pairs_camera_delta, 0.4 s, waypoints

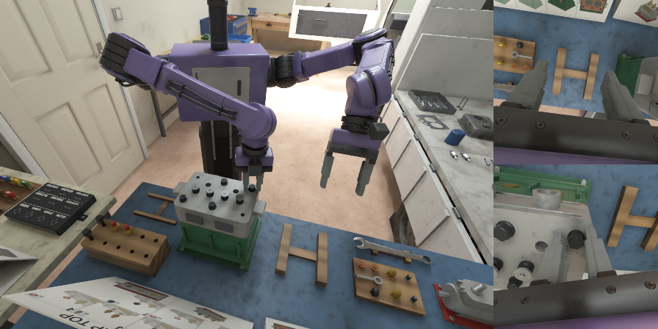R 16 60 655, -3 76 64, 100 -1 6, 26. L 215 47 513, -15 96 24, -96 -20 19, 68. Base. Camera 701, 3 -76 -65

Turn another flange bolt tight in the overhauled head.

R: position x=+0 y=+0 z=+0 rotation rx=-0.4 ry=+8.1 rz=+6.9 grip=-26 | L: position x=-1 y=+0 z=+1 rotation rx=-0.2 ry=+0.2 rz=-0.2 | base forward=+0 left=+0 turn_left=+0.0
